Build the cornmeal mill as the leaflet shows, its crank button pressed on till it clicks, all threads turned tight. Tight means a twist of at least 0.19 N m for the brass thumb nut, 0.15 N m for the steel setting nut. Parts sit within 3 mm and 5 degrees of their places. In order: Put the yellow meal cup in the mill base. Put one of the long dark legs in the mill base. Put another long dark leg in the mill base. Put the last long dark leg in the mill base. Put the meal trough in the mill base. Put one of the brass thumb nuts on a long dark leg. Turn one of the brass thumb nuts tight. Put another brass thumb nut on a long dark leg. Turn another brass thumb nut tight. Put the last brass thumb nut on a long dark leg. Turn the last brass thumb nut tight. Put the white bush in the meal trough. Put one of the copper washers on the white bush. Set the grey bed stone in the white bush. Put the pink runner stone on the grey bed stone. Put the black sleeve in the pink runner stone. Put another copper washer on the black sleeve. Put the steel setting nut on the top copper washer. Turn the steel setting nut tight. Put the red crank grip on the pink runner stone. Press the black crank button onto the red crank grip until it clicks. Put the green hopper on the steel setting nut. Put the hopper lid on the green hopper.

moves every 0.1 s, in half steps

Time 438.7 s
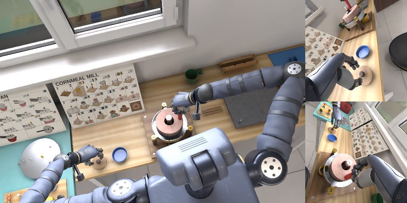C561 R513768386500600500405500531007t515535623i524557625m506557625r490543556l478541551e609688376 L405806343500600500426500432033t515477624i524429625m507429625r490460566l478461559e382708268

Rt500499500i499501500m501501500
Rt500498500i499502500m501502500
Rt500497500i499503500m501503500
Rt500497500i500503500m500504500
Rt500493500i500509500m500508500r500500503l500500503
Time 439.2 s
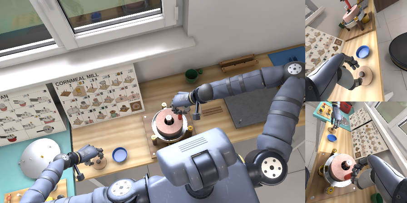C561 R513768386500600500405500531016t515531624i524561626m507561625r490543556l478541551e609687376 L405806343500600500426500432033t515477624i524429625m507429625r490460566l478461559e382708268

Rt500495500r500499504l500499503
Ri500505500r500498507l501498506
Rm499501500r500499504l500499503
R500498500r500501503
R500486500r500500502l500500502
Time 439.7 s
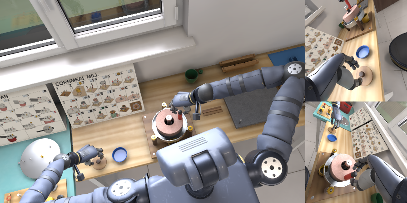C561 R513767386500600500405500531027t515526624i524568626m506568625r490541563l478540556e609687376 L405806343500600500426500432033t515477624i524429625m507429625r490460566l478461559e382708268

R501472503r500500502
R505462510500508500500
R508458524500516500500r500499501l501500501
R512470547500526500500r500499501l501500501
R516486566500534500500t500495501i500505500m500505500
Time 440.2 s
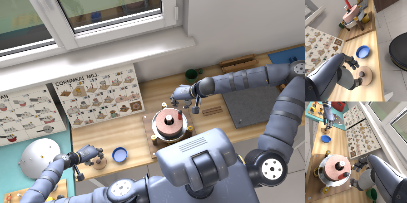C561 R514759391500600500409500542028t515525624i524568626m506568625r490540565l479540559e612683373 L405806343500600500426500432033t515477624i524429625m507429625r490460566l478461559e382708268

R520502573500536500500t500487501i500513500m500513500r500500501l500499501e500500500
R520512573500538500500t500479500i500520500m500521500e494504504
R518520573500538500500t500475500i500524500m500525500e490512509
R519524571500538500500t500480500i500519500m500519500e490518511
R519528569501538498500i500511499e487520512
